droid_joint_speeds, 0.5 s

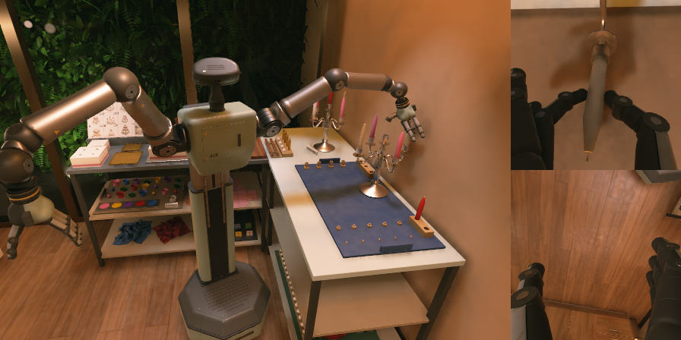R joints 149 17 122 83 40 61 68, 439 -630 360, 0 0 -100, 0 100 0, 126, tips 0 -75 145, 23 74 147, 0 74 147, -23 74 147. L joints 154 48 101 53 37 43 110, 302 934 357, 23 37 -90, -90 43 -5, 18, tips 0 18 144, 23 -87 141, 0 -17 146, -23 -78 145. Torso joints 777. Base. Camera 1221 -414 914, -78 40 -48, 45 89 1

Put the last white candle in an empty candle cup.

[0.00, 0.00, 0.00, 0.00, 0.00, 0.00, 0.00, 0.00, 0.000, 0.000, 0.000, 0.000, 0.000, 0.000, 0.000, 0.000, 0.000, 0.000, 0.000, 0.000, 0.06, -0.01, -0.01, -0.07, 0.00, 0.10, 0.01, 0.74, 0.000, 0.021, 0.003, 0.000, -0.013, -0.010, 0.000, -0.019, -0.001, 0.000, -0.024, -0.014, 0.001, 0.000, 0.000, 0.000]
